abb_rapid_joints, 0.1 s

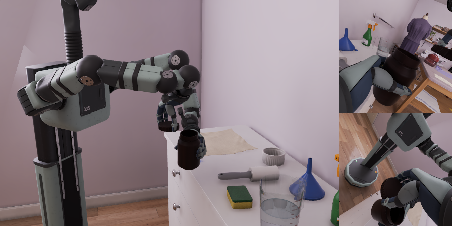R joints 118 3 38 52 -35 -102 -95, 498 -40 1101, 0 0 -100, -92 40 0, 60, tips 13 4 105, 18 75 106, 4 78 106, -10 74 102. L joints 112 16 6 100 -62 16 6, 537 24 999, -6 -96 -26, -100 6 0, 74, tips 12 2 105, 17 -87 103, 3 -83 106, -11 -84 103. Torso joints 748. Camera 1073 -959 1476, -50 81 -29, 85 52 -2
T_ROB_R: MoveAbsJ [118.5,3.4,37.6,51.7,-34.8,-102.2,-95.2], vmax, fine, tool0;
T_ROB_R: g_MoveTo 60.2;
T_ROB_R: Set_thumb [12.5,3.7,104.7];
T_ROB_R: Set_index [18.2,75.2,105.7];
T_ROB_R: Set_middle [3.9,77.8,105.5];
T_ROB_R: Set_ring [-10.4,73.9,102.3];
T_ROB_L: MoveAbsJ [112.2,16.3,5.9,100.0,-62.4,15.8,6.4], vmax, fine, tool0;
T_ROB_L: g_MoveTo 73.8;
T_ROB_L: Set_thumb [12.4,1.6,105.4];
T_ROB_L: Set_index [16.9,-87.1,103.3];
T_ROB_L: Set_middle [3.2,-82.7,105.5];
T_ROB_L: Set_ring [-10.8,-83.9,102.5];
Set_torso [747.7];

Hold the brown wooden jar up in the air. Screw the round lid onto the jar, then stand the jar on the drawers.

T_ROB_R: MoveAbsJ [118.3,3.4,37.8,51.5,-37.4,-107.9,-99.1], vmax, fine, tool0;
T_ROB_R: g_MoveTo 45.5;
T_ROB_R: Set_thumb [13.9,35.7,99.7];
T_ROB_R: Set_index [16.6,56.3,104.7];
T_ROB_R: Set_middle [4.4,67.8,104.6];
T_ROB_R: Set_ring [-9.9,68.2,102.2];
T_ROB_L: MoveAbsJ [112.1,13.9,8.1,103.1,-61.9,18.9,4.5], vmax, fine, tool0;
T_ROB_L: g_MoveTo 59.2;
T_ROB_L: Set_thumb [12.5,-25.8,106.2];
T_ROB_L: Set_index [16.7,-81.5,104.7];
T_ROB_L: Set_middle [4.5,-67.5,104.5];
T_ROB_L: Set_ring [-9.8,-76.2,103.5];
